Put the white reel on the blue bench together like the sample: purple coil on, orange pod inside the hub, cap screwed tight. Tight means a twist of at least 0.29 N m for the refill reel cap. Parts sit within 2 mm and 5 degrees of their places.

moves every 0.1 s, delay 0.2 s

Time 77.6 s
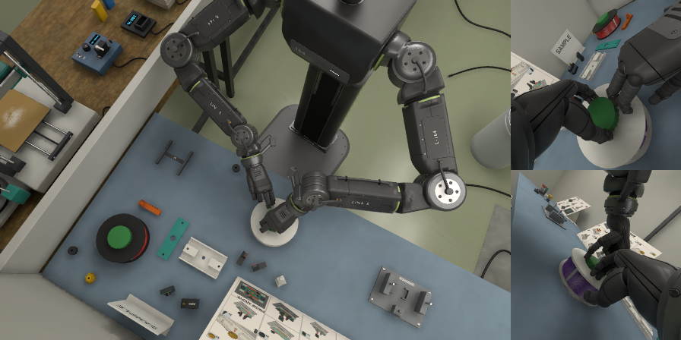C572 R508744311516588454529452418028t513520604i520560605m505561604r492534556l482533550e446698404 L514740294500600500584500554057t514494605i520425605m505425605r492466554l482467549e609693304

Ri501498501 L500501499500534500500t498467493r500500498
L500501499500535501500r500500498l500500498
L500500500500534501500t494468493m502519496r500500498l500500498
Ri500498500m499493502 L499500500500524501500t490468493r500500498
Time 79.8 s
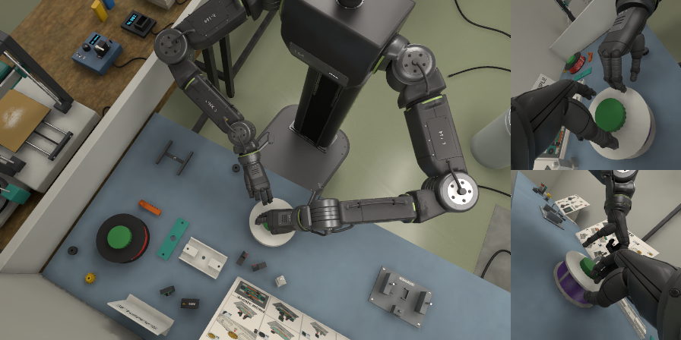C572 R505735314515589457529454416024t513520604i520559605m505554607r492534556l482533550e440688409 L516730292493600500600507499081t514508604i520412605m505412605r492467553l482467547e618685305

R482476533 L531482492500496521500t499499500l500500501
R488486519 L531483491500496521500l500500502
L530484491500496520500r500499501
R499498504 L526487493500497517500
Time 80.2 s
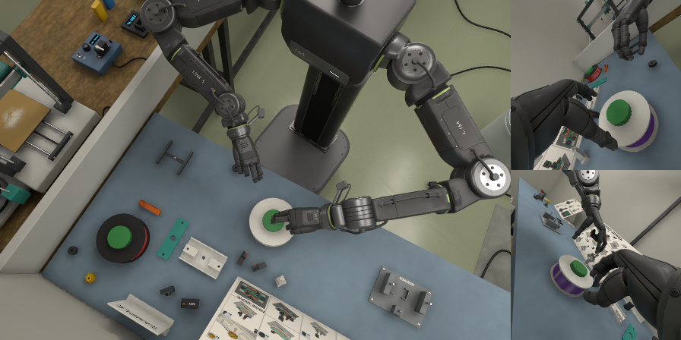C572 R497724327515589457529454416026t513520604i520559605m506559606r492534556l482533550e435679421 L526722291469595498595531504080t513507604i520414605m505414605r492467555l482467549e634682313

L520490494500497513500
R500500502 L511494496500498508500
L505497499
hold
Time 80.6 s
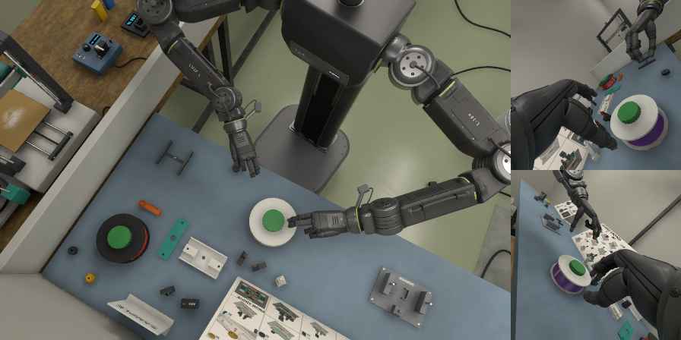C572 R497723328515589457529454416026t513520604i520559605m506559606r492534556l482533550e434678422 L534717288452588496587548507080t513507604i520414605m505414605r492466556l482467550e643680319

hold
hold
hold
hold
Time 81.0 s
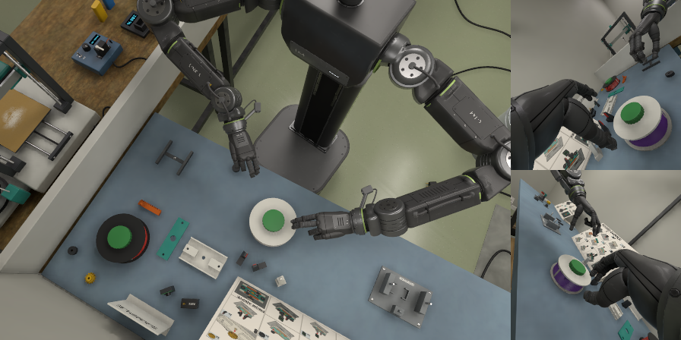C572 R497724328515589457529455416026t513520604i520559605m506559606r492534556l482533550e434678422 L534716288450587496586550507080t513507604i520414605m505414605r492466556l482467550e643679319

hold
hold
hold
hold
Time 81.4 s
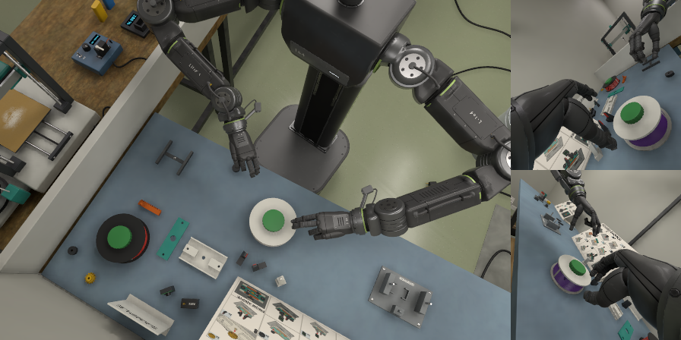C572 R497724328515589457529455416026t513520604i520559605m506559606r492534556l482533550e434678422 L534716288450587496586550507080t513507604i520414605m505414605r492466556l482467550e643679319

hold
hold
